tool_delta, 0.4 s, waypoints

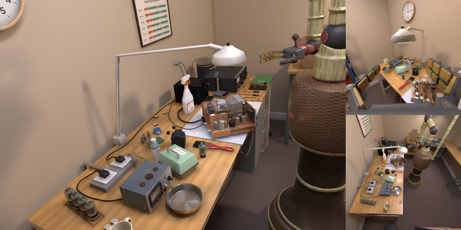R 444 354 1188, -94 7 -34, -34 4 94, 132. Base. Camera 764, -6 44 89, 99 14 0

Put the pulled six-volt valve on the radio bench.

R481523526521477456460
